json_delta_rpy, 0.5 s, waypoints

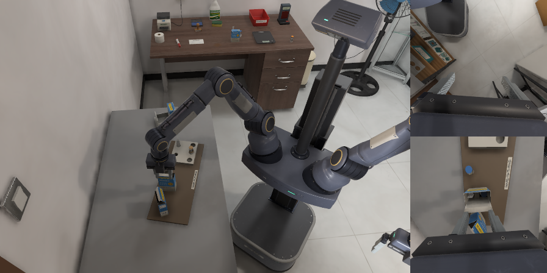R 503 -401 974, 0 0 -100, -54 84 0, 45. L 377 421 1088, 0 0 -100, 0 100 0, 110. Base. Camera 936 130 1930, -55 -40 -73, -59 81 0

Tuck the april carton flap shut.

{"right": {"position": {"x": -10.7, "y": -6.6, "z": -2.8}, "rotation": {"roll": 0.0, "pitch": -0.1, "yaw": -0.1}}, "left": {"position": {"x": -0.4, "y": 0.1, "z": 0.1}, "rotation": {"roll": 0.0, "pitch": -0.1, "yaw": 0.0}}, "base": {"forward": 0.0, "left": 0.1, "turn_left": 0.0}}
